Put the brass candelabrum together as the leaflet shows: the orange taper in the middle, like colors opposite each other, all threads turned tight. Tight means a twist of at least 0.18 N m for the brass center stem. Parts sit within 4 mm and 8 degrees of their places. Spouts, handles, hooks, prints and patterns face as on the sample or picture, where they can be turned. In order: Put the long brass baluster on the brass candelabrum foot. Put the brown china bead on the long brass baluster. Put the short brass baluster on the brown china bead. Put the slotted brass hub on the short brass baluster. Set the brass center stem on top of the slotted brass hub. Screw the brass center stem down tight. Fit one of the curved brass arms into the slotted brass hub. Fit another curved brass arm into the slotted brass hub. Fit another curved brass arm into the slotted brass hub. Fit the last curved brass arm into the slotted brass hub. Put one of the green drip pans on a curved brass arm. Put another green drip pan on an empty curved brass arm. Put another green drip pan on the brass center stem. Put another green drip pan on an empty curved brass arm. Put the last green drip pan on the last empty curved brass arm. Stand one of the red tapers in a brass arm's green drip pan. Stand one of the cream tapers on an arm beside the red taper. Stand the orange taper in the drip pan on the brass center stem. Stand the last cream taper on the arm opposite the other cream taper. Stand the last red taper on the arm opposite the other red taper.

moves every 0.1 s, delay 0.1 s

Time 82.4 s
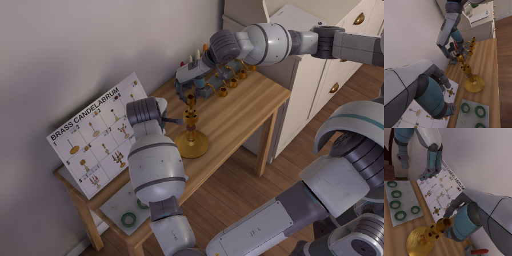C552 R497798516500600500400500507009t515537653i530577655m509556587e624776560 L473793473500600500498500400044t521474653i530410654m506410654e502766343

Rt504498500i496501500
Rt503496500i499504500
R500500499t502495500i500505500
Rt497497500i504503500
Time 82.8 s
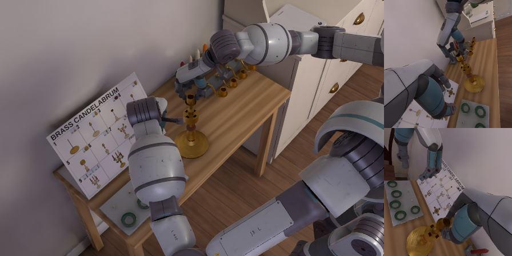C552 R497798516500600500400500507014t521533653i524579655m509556587e624776560 L473792473500600500498500400044t521474653i530410654m506410654e502766343

Rt489501500i510499500
Rt484506500i516494500
Rt484509500i515491500
Rt491509500i508492500
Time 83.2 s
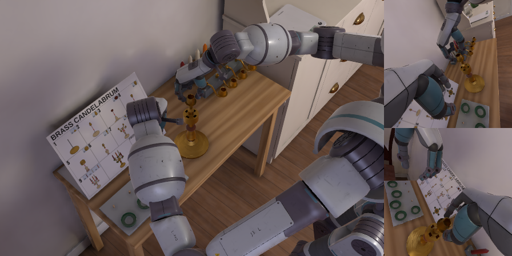C552 R497798516500600500400500507015t512532653i534580655m509556587e624776560 L473793473500600500498500400044t521474653i530410654m506410654e502766343

Rt500509500i500492499
Rt507510499i495491498
Rt508509499i494490497
Rt507504500i495493498
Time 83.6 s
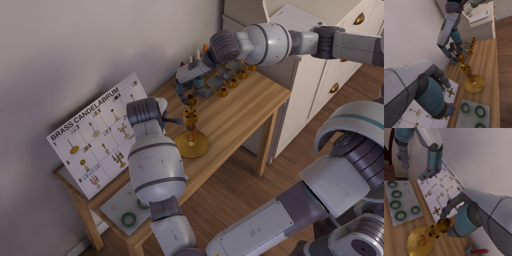C552 R497798516500600500400500507002t505542654i542572655m509556587e624776560 L473793473500600500498500400044t521474653i530410654m506410654e502766343

Rt507502500i495494498
Rt508501500i493495498
Rt509501499i492495497
Rt511502499i492495497
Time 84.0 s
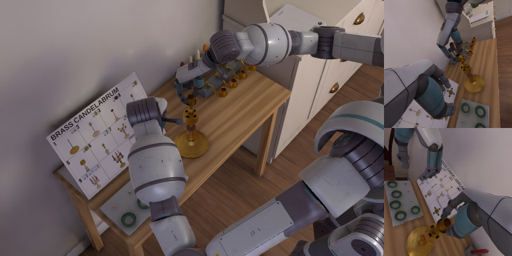C552 R497798516500600500400500507002t509542653i538573655m509556587e624776560 L473793473500600500498500400044t521474653i530410654m506410654e502766343

Rt511503498i492494497
Rt511504498i493494497
Rt510506498i494493497
Ri497493498
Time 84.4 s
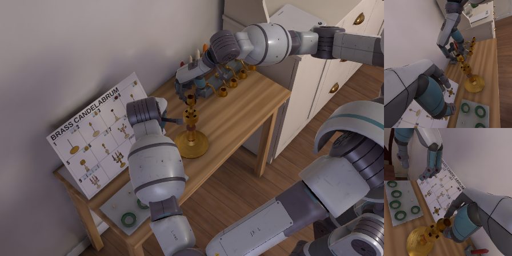C552 R497798516500600500400500507010t517536653i528577655m509556587e624776560 L473793473500600500498500400044t521474653i530410654m506410654e502766343

Rt504497500i498503500
Rt502495500i500505500
Rt500495500i502505500
Rt493498500i508502500
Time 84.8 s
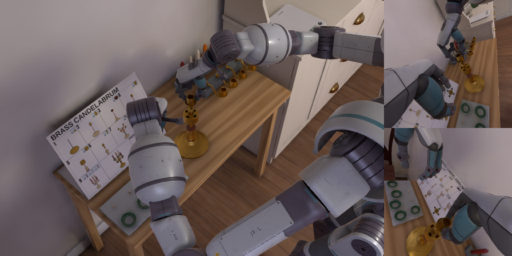C552 R497798516500600500400500507015t522533653i524580654m509556587e624776560 L473792473500600500498500400044t521474653i530410654m506410654e502766343

Rt486504500i514496500
Rt483509500i516492500
Rt488510500i511491500
Rt496509500i502491500
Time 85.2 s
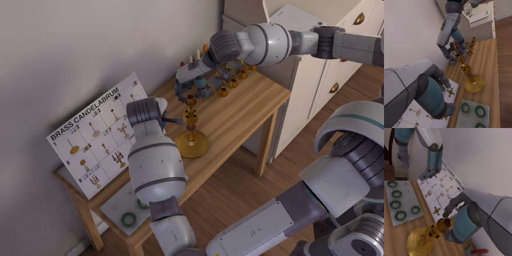C552 R497798516500600500400500507013t509534654i538578655m509556587e624776560 L473793473500600500498500400044t521474653i530410654m506410654e502766343

Rt504509499i496491498
Rt507509499i493490497
Rt507505500i494493498
Rt507502500
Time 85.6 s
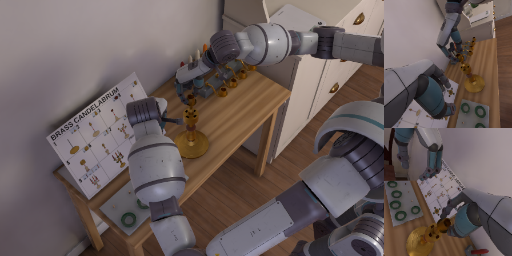C552 R497798516500600500400500507000t506544653i540571655m509556587e624776560 L473793473500600500498500400044t521474653i530410654m506410654e502766343

Rt508502500i495494498
Rt509501499i494495497
Rt510502499i492495497
Rt511502499i492495497
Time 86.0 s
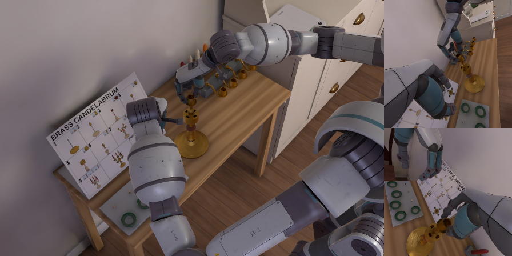C552 R497798516500600500400500507003t509541653i537574655m509556587e624776560 L473793473500600500498500400044t521474653i530410654m506410654e502766343

Rt511504498i492494497
Rt511505498i494493497
Rt509506498i495493498
Rt504498500i497501500
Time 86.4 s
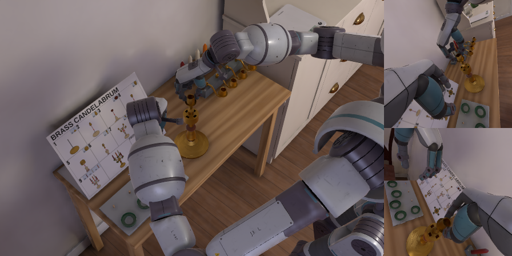C552 R497798516500600500400500507010t518536653i526577654m509556587e624776560 L473793473500600500498500400044t521474653i530410654m506410654e502766343

Rt502495500i499504500
Rt501495500i501505500
Rt496497500i506503500
Rt488502500i512499500
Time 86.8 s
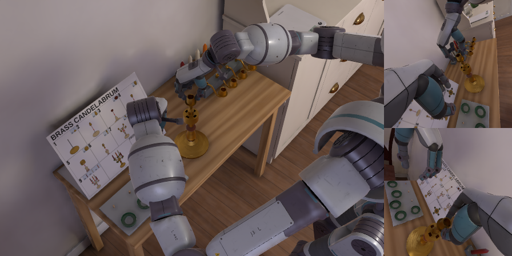C552 R497798516500600500400500507017t522531653i524580654m509556587e624776560 L473792473500600500498500400044t521474653i530410654m506410654e502766343

Rt483507500i516493500
Rt485510500i514491500
Rt493509500i506491500
Rt502509500i498491499
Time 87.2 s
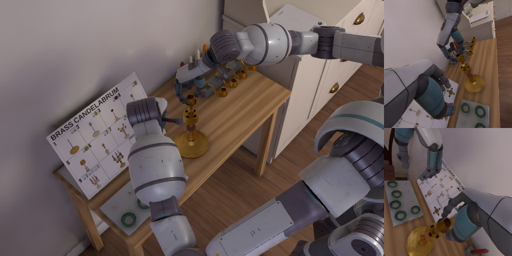C552 R497798516500600500400500507012t507534653i539578655m509556587e624776560 L473793473500600500498500400044t521474653i530410654m506410654e502766343

Rt507510500i494491498
Rt508506500i494492498
Rt507503500i495493498
Rt507502499i494494497
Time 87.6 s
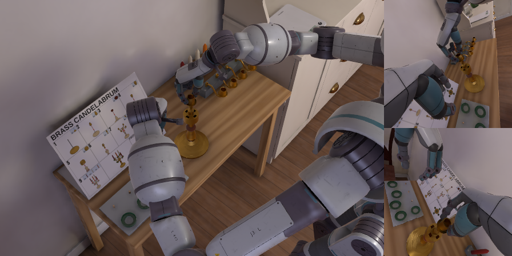C552 R497798516500600500400500507000t506544654i541571655m509556587e624776560 L473793473500600500498500400044t521474653i530410654m506410654e502766343

Rt508502499i493495497
Rt510502499i493495497
Rt511502499i493495498
Rt511503498i492494497
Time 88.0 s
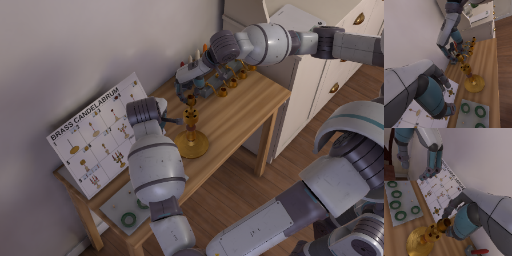C552 R497798516500600500400500507005t511540653i535575655m509556587e624776560 L473793473500600500498500400044t521474653i530410654m506410654e502766343

Rt511505498i493494497
Rt509506498i494493497
Rt505499500i496501500
Rt503497500i498503500
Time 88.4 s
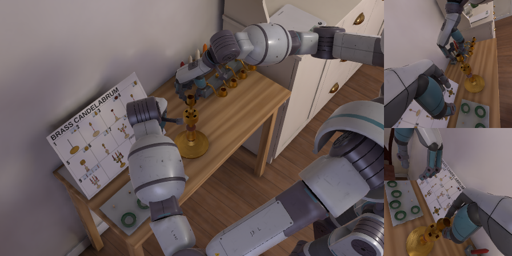C552 R497799516500600500400500507011t519535653i526577654m509556587e624776560 L473793473500600500498500400044t521474653i530410654m506410654e502766343

Rt502495500i500505500
Rt498496500i503504500
Rt490500500i509501500
Rt484505500i515495500
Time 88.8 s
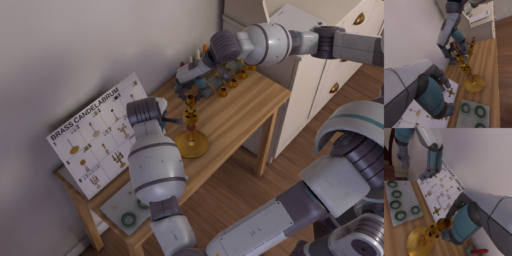C552 R497798516500600500400500507018t522531653i525582654m509556587e624776560 L473792473500600500498500400044t521474653i530410654m506410654e502766343

Rt484509500i516491500
Rt490509500i509491500
Rt499509500i501491499
Rt505510499i495491498
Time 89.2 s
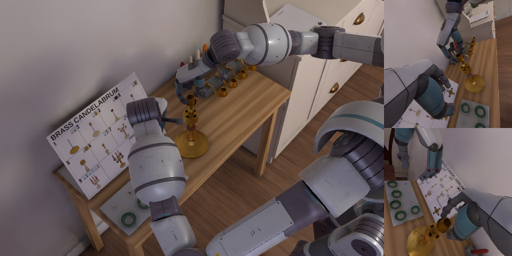C552 R497798516500600500400500507007t504537654i542574655m509556587e624776560 L473793473500600500498500400044t521474653i530410654m506410654e502766343

Rt508509499i494490498
Rt507504500i495493498
Rt507502500i495494498
Rt508501500i494495498
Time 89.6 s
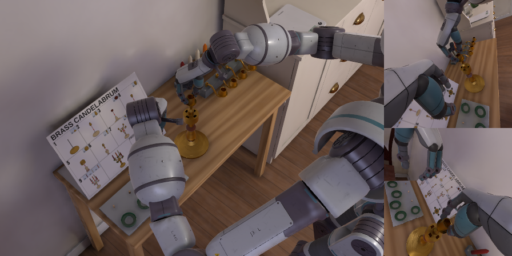C552 R497798516500600500400500507000t507544653i540571655m509556587e624776560 L473793473500600500498500400044t521474653i530410654m506410654e502766343

Rt509501499i493495497
Rt510502499i492495497
Rt511503499i492495497
R501500500t511504498i492494497
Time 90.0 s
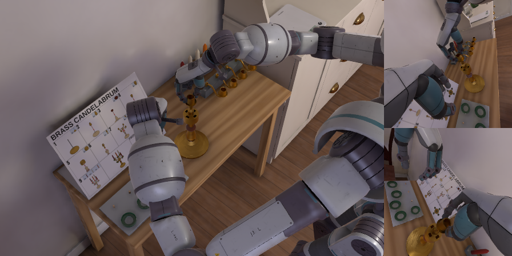C552 R497798516500600500400500507006t511539653i534575655m509556587e624776560 L473793473500600500498500400044t521474653i530410654m506410654e502766343

Rt511505498i494493497
Ri496493498
Rt504497500i498502500
Rt502495500i499505500
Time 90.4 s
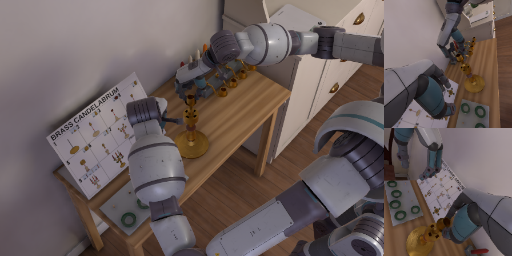C552 R497799516500600500400500507011t520535653i524577654m509556587e624776560 L473793473500600500498500400044t521474653i530410654m506410654e502766343

Rt500495500i501505500
Rt494498500i507502500
Rt487503500i513497500
Rt483508500i516493500
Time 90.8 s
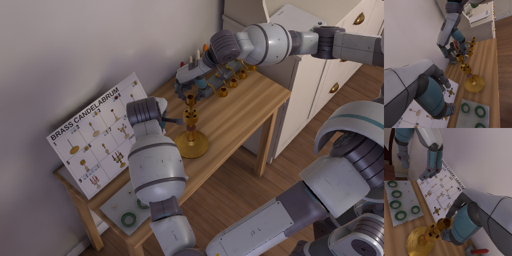C552 R497798516500600500400500507018t521530653i524582654m509556587e624776560 L473792473500600500498500400044t521474653i530410654m506410654e502766343

Rt487510500i512491500
Rt495509500i505492500
Rt503509500i498491499
Rt507509500i494490498
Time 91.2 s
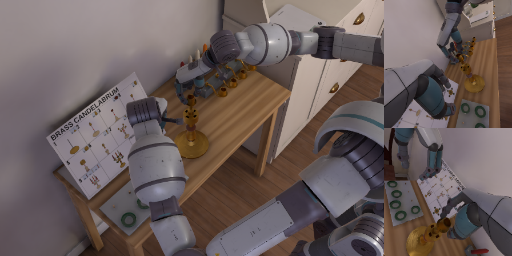C552 R497798516500600500400500507005t504539653i543573655m509556587e624776560 L473793473500600500498500400044t521474653i530410654m506410654e502766343

Rt508505500i494492498
Ri494494498
Rt507502499i494494497
Rt508502499i493495497
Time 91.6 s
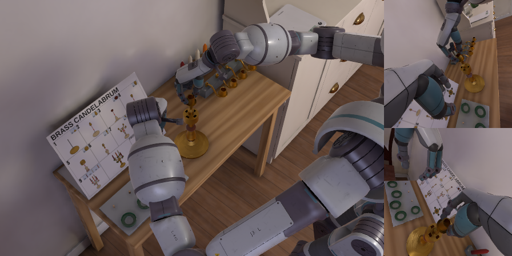C552 R497798516500600500400500507000t507543654i539572655m509556587e624776560 L473793473500600500498500400044t521474653i530410654m506410654e502766343

Rt510502499i493495497
Rt511503498i492495497
Rt511504498i492494497
Rt511505498i494493497
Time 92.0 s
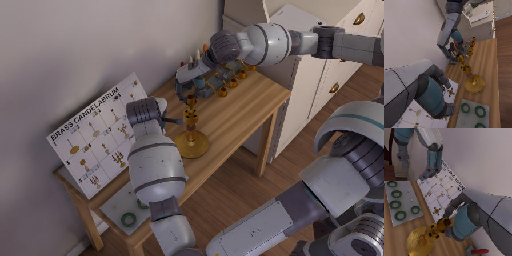C552 R497798516500600500400500507007t513538653i532576655m509556587e624776560 L473793473500600500498500400044t521474653i530410654m506410654e502766343

Ri495493498
Rt504498500i497501500
Rt503496500i499504500
Rt502495500i500505500
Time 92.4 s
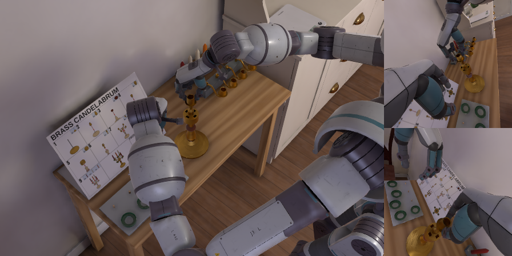C552 R497799516500600500400500507012t520535653i524577654m509556587e624776560 L473793473500600500498500400044t521474653i530410654m506410654e502766343

Rt497497500i504503500
R500501500t489501500i510499500
Rt483506500i515494500
Rt484509500i515491500
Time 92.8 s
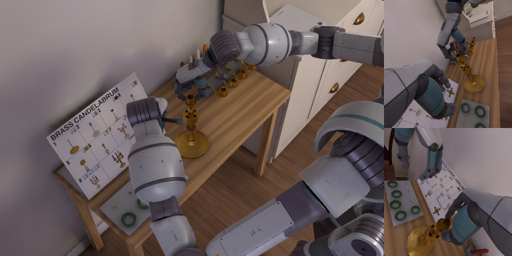C552 R497798516500600500400500507018t518531653i528581655m509556587e624776560 L473793473500600500498500400044t521474653i530410654m506410654e502766343

Rt491509500i508492500
Rt500509500i500491499
Rt507510499i495491498
Rt508509499i494490497
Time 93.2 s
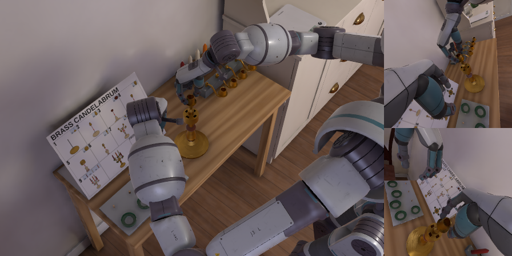C552 R497798516500600500400500507003t503541654i542573655m509556587e624776560 L473793473500600500498500400044t521474653i530410654m506410654e502766343

Rt507503500i495493498
Rt507502500i494494498
Rt508501500i493495498
Rt509501499i492495497
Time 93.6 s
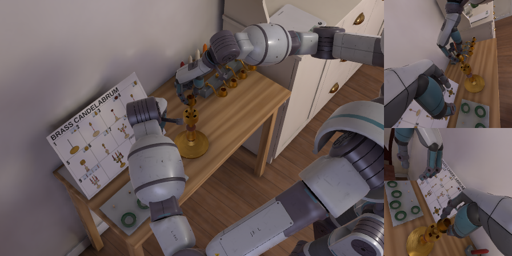C552 R497798516500600500400500507001t508543653i539572655m509556587e624776560 L473793473500600500498500400044t521474653i530410654m506410654e502766343

Rt510502499i492495497
Rt511503498i492494497
Rt511504498i493494497
Rt511506498i495493497
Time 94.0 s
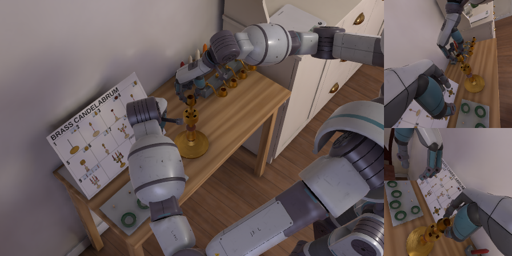C552 R497799516500600500400500507007t513538653i532576655m509556587e624776560 L473793473500600500498500400044t521474653i530410654m506410654e502766343

Ri497493498
Rt503497500i498503500
Rt501494500i499505500
Rt499495500i502505500
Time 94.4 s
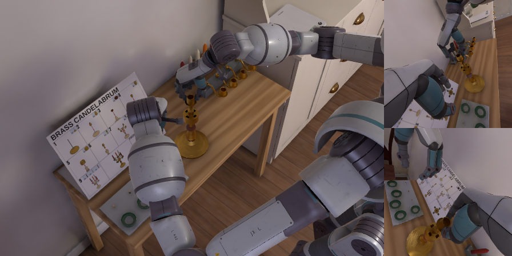C552 R498799516500600500400500507012t521535653i524578654m509556587e624776560 L473793473500600500498500400044t521474653i530410654m506410654e502766343

Rt493498500i508501500
Rt486504500i514496500
Rt483509500i516492500
Rt488510500i511491500
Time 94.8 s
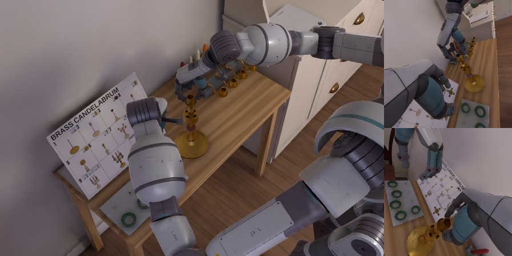C552 R497798516500600500400500507017t515531653i532581654m509556587e624776560 L473793473500600500498500400044t521474653i530410654m506410654e502766343

Rt497509500i503492500
Rt504509500i496491499
Rt508509499i494490497
Rt507505500i494492498
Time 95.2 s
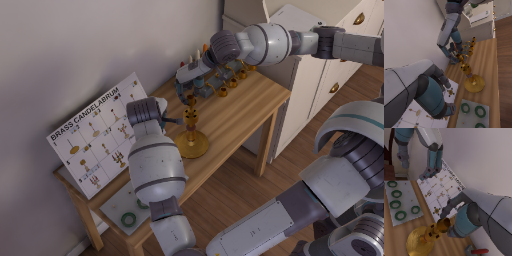C552 R497798516500600500400500507002t505542654i542572655m509556587e624776560 L473793473500600500498500400044t521474653i530410654m506410654e502766343

Rt507503500i495494498
Rt507502500i494495498
Rt509502499i494495497
Rt510502499i492495497
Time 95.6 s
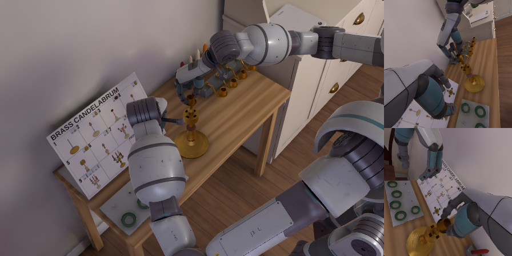C552 R497798516500600500400500507002t508542654i538573655m509556587e624776560 L473793473500600500498500400044t521474653i530410654m506410654e502766343

Rt511502498i492494497
Rt511503498i492494497
Rt511505498i494493497
Ri496493498
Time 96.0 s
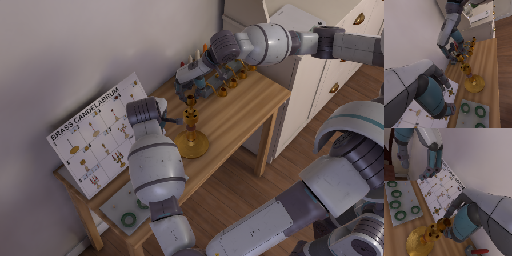C552 R497799516500600500400500507009t516537653i529577655m509556587e624776560 L473793473500600500498500400044t521474653i530410654m506410654e502766343

Rt504498500i497501500
R500499499t502495500i499504500
Rt501495500i500505500
Rt495497500i505503500
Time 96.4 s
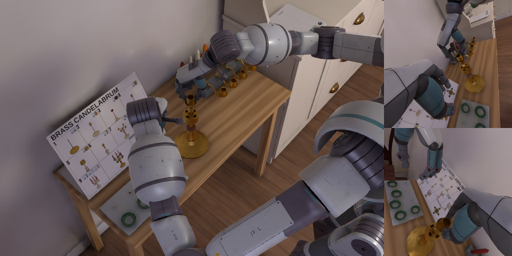C552 R498799516500600500400500507013t521534653i524578655m509556587e624776560 L473792473500600500498500400044t521474653i530410654m506410654e502766343

Rt488502500i512499500
Rt483507500i516493500
Rt485510500i514491500
Rt493509500i506491500
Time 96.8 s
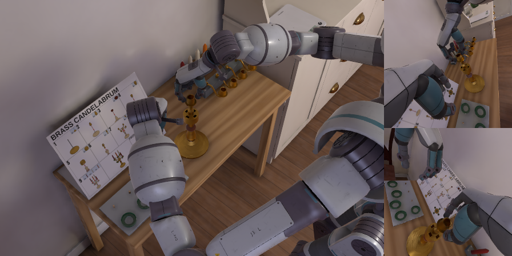C552 R497799516500600500400500507015t510533653i536579655m509556587e624776560 L473793473500600500498500400044t521474653i530410654m506410654e502766343

Rt502509500i498491499
Rt508510500i494491498
Rt509506500
Ri495493498
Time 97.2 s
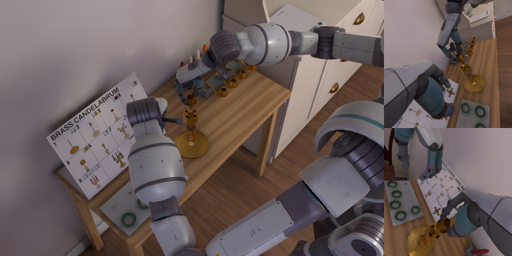C552 R497798516500600500400500507000t506543654i541571655m509556587e624776560 L473793473500600500498500400044t521474653i530410654m506410654e502766343

Rt508502499i495494497
Rt508502499i493495497
Rt510502499i493495497
Rt510502498i492495497
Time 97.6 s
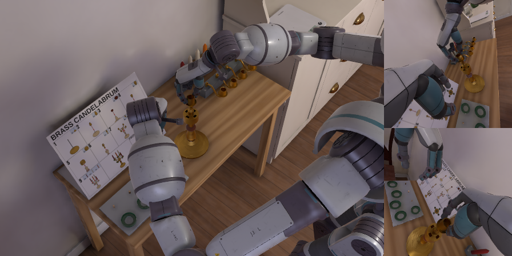C552 R497799516500600500400500507003t509541653i537574655m509556587e624776560 L473793473500600500498500400044t521474653i530410654m506410654e502766343

Rt511503498i492494497
Rt511505498i493493497
Rt510506499i495493498
Rt505499500i496501500
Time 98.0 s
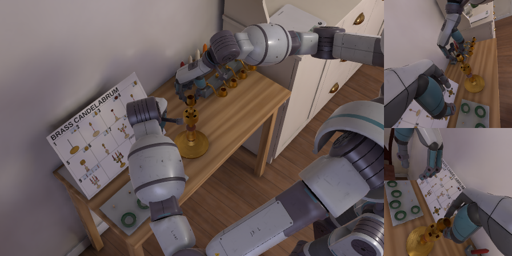C552 R497799516500600500400500507010t517536653i527577654m509556587e624776560 L473793473500600500498500400044t521474653i530410654m506410654e502766343

Rt503497500i498503500
Rt502495500i500505500
Rt498496500i503504500
Rt490500500i509501500
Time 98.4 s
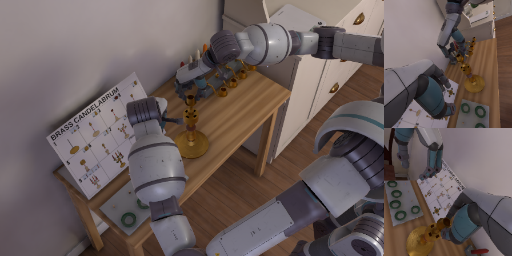C552 R497798516500600500400500507015t522532653i524580654m509556587e624776560 L473792473500600500498500400044t521474653i530410654m506410654e502766343

Rt484505500i515495500
Rt483509500i515491500
Rt490509500i509491500
Rt499509500i502491499
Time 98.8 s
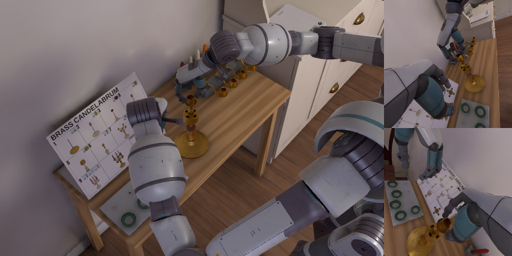C552 R497799516500600500400500507012t507534654i539577655m509556587e624776560 L473793473500600500498500400044t521474653i530410654m506410654e502766343

Rt506510499i496491498
Rt508509499i494490497
Rt507504500i494493498
Rt507502500i495494498
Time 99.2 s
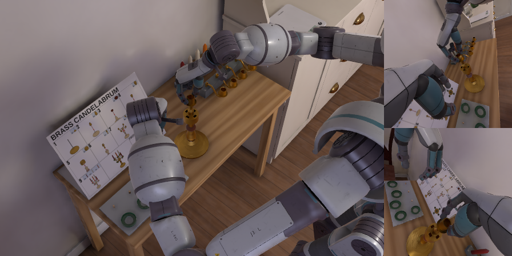C552 R497799516500600500400500507000t506544653i541571655m509556587e624776560 L473793473500600500498500400044t521474653i530410654m506410654e502766343

Rt508501500i494495498
Rt509501499i493495497
Rt510502499i492495497
Rt511503498i492495497
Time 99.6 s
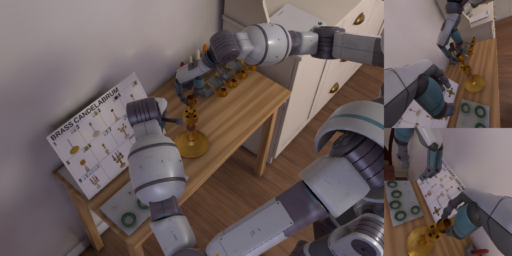C552 R497799516500600500400500507004t510541653i536574655m509556587e624776560 L473793473500600500498500400044t521474653i530410654m506410654e502766343

Rt511504498i492494497
Rt511505498i494493498
Ri496493498
Rt504498500i498502500
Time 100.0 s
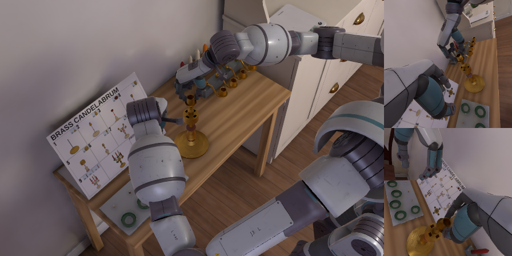C552 R497799516500600500400500507011t519536653i526577654m509556587e624776560 L473793473500600500498500400044t521474653i530410654m506410654e502766343

Rt502495500i499505500
Rt500495500i501505500
Rt494498500i506502500
R500501500t487503500i513497500
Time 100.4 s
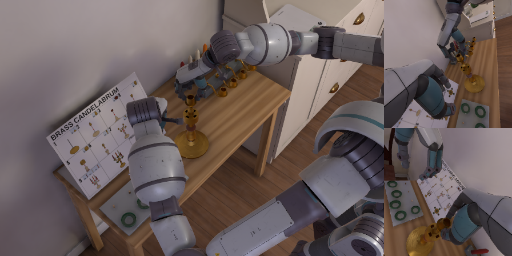C552 R497798516500600500400500507017t522531653i524581654m509556587e624776560 L473792473500600500498500400044t521474653i530410654m506410654e502766343

Rt483508500i516493500
Rt487510500i513491500
Rt495509500i505492500
Rt503509500i498491499
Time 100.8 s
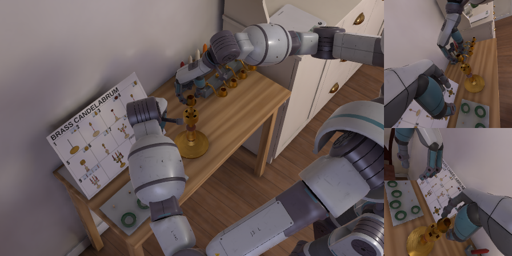C552 R497799516501600500400501507009t505536653i541576655m509556587e624776560 L473793473500600500498500400044t521474653i530410654m506410654e502766343

Rt507509500i494490498
Rt508505500i494492498
Ri494494498
Rt507502499i494495497
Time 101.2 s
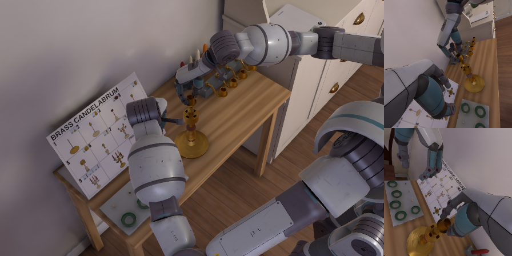C552 R497799516500600500400500507000t506543654i541571655m509556587e624776560 L473793473500600500498500400044t521474653i530410654m506410654e502766343

Rt509502499i494495497
Rt510502499i493495497
Rt511502498i492495497
Rt511504498i492494497
